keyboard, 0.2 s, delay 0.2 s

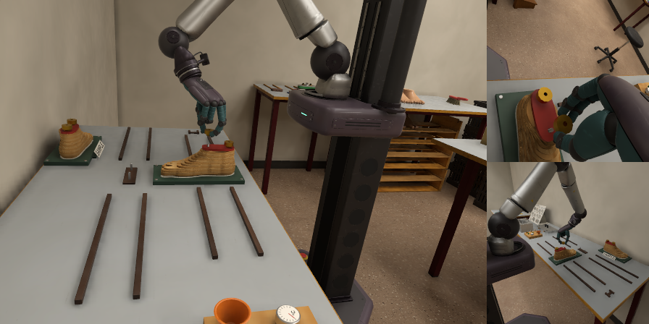R -67 244 857, 0 100 0, 88 0 -48, 18, tips 16 30 124, 24 63 125, 7 62 125, -10 43 56, -22 42 51. Base. Camera 378, 3 35 93, 100 -10 0

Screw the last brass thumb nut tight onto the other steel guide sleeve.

> a1 f12 x15 thumb 1 1 0 index 0 0 -1
